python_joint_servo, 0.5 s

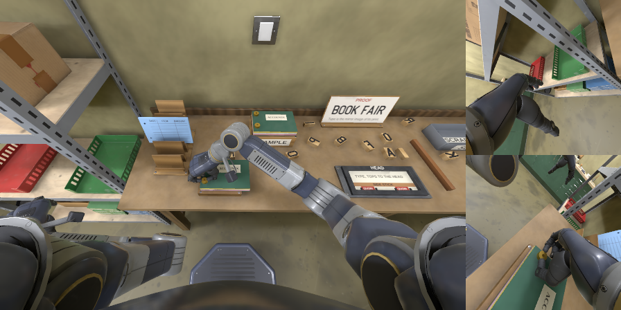R joints 8 41 -61 87 61 -78 -41, 376 104 57, 0 0 -100, -16 99 0, 7, tips 19 32 107, 18 63 109, 6 45 69, -10 42 62, -22 40 56. L joints -14 13 97 122 14 -80 -60, 227 544 84, -7 34 -94, -85 -51 -13, 96, tips 15 12 123, 21 -106 124, 4 -106 125, -13 -107 122, -28 -104 102. Torso joints 598. Base. Head 0 56. Camera 104 1 628, 56 0 -83, 0 -100 0
right.servo_j([0.137, 0.718, -1.067, 1.518, 1.065, -1.357, -0.710])
right.gripper.move(0.007)
right.move_thumb(0.019, 0.032, 0.107)
right.move_index(0.018, 0.063, 0.109)
right.move_middle(0.006, 0.045, 0.069)
right.move_ring(-0.010, 0.042, 0.062)
right.move_little(-0.022, 0.040, 0.056)
left.servo_j([-0.250, 0.221, 1.701, 2.124, 0.241, -1.395, -1.040])
left.gripper.move(0.096)
left.move_thumb(0.015, 0.012, 0.123)
left.move_index(0.021, -0.106, 0.124)
left.move_middle(0.004, -0.106, 0.125)
left.move_ring(-0.013, -0.107, 0.122)
left.move_little(-0.028, -0.104, 0.102)
torso.move(0.598)
base.move(0.000, 0.000, 0.000)
head.move(0.001, 0.977)

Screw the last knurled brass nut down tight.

right.servo_j([0.137, 0.715, -1.069, 1.519, 1.064, -1.357, -0.710])
right.gripper.move(0.011)
right.move_thumb(0.007, 0.030, 0.106)
right.move_index(0.029, 0.064, 0.108)
right.move_middle(0.006, 0.045, 0.068)
right.move_little(-0.022, 0.040, 0.057)
left.servo_j([-0.250, 0.221, 1.701, 2.124, 0.240, -1.395, -1.039])
